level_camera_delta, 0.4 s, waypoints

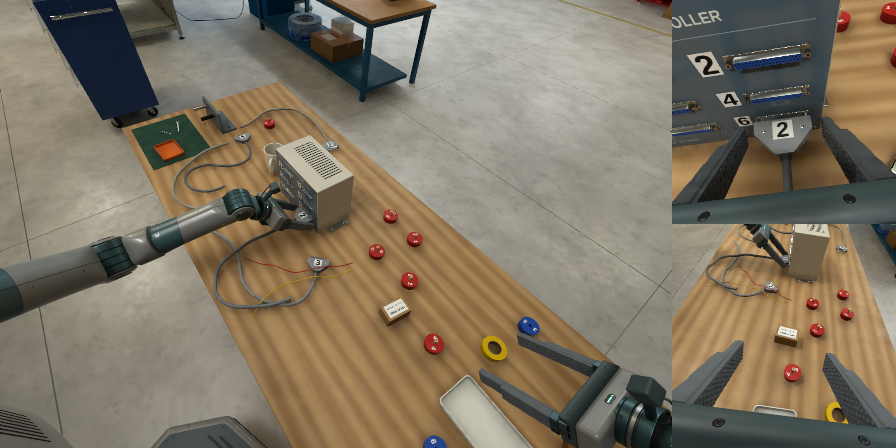R 328 582 175, -46 62 64, 82 0 58, 100. L -82 820 696, 58 68 44, 60 0 -80, 92. Camera 878, 3 77 63, 100 -4 0

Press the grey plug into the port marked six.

R499499500500500500500 L478411484
